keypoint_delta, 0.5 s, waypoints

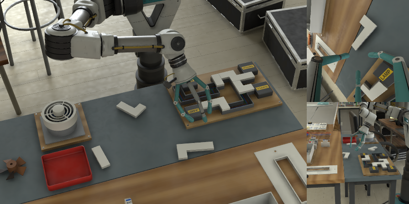R 134 1284 1238, 38 83 -41, -18 50 85, 62, tips 0 -35 200, 34 21 200, -32 19 200. Camera 1372, -2 70 72, 100 3 0

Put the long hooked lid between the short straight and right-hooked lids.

R507516396411577577427504591t500500500i497497499m502498500
